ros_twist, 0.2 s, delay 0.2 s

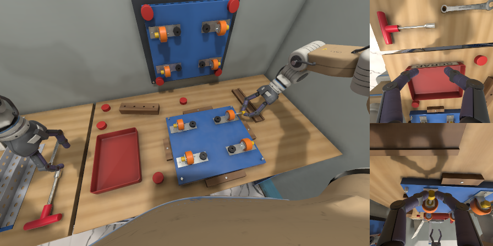R 426 -401 60, 0 57 -82, -100 0 0, 9, tips 0 -13 144, 0 13 145. L 348 321 143, 0 0 -100, 100 -3 0, 53, tips 0 35 146, 0 -35 146. Base. Camera 92 -19 552, 56 -14 -81, -25 -97 0

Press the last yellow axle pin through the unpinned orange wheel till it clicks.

right_twist: {linear: {x: 0.001, y: 0.022, z: 0.000}, angular: {x: 0.00, y: 0.00, z: 0.00}}
right_gripper: {position: 0.000}
right_thumb: {thumb_x: 0.000, thumb_y: 0.000, thumb_z: 0.000}
right_index: {index_x: 0.000, index_y: 0.000, index_z: 0.000}
left_twist: {linear: {x: 0.000, y: 0.000, z: 0.000}, angular: {x: 0.00, y: 0.00, z: 0.00}}
left_gripper: {position: 0.053}
left_thumb: {thumb_x: 0.000, thumb_y: 0.000, thumb_z: 0.000}
left_index: {index_x: 0.000, index_y: 0.000, index_z: 0.000}
cmd_vel: {linear: {x: 0.000, y: 0.000}, angular: {z: 0.00}}
